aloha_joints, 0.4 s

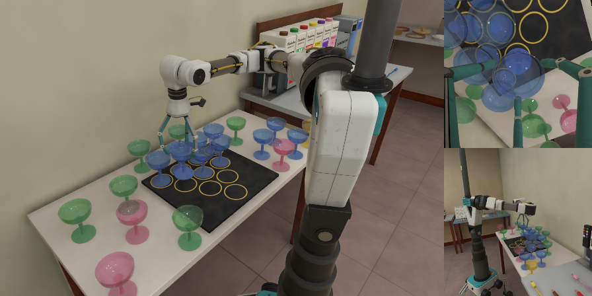R joints 69 64 -70 129 81 -95 -27, 469 -266 178, 0 0 -100, 0 100 0, 87, tips 0 -49 199, 43 26 200, -43 25 200. Torso joints 345. Base. Camera 137 582 771, 18 -82 -55, -98 -22 0
[1.206, 1.109, -1.229, 2.251, 1.414, -1.666, -0.470, 0.50, 0.000, -0.049, 0.199, 0.043, 0.026, 0.200, -0.043, 0.025, 0.200, 0.345, 0.000, 0.000, 0.000]

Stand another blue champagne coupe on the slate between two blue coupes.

[1.149, 1.108, -1.258, 2.238, 1.340, -1.612, -0.481, 0.41, 0.000, -0.045, 0.199, 0.039, 0.022, 0.199, -0.038, 0.021, 0.199, 0.345, 0.000, 0.000, 0.000]
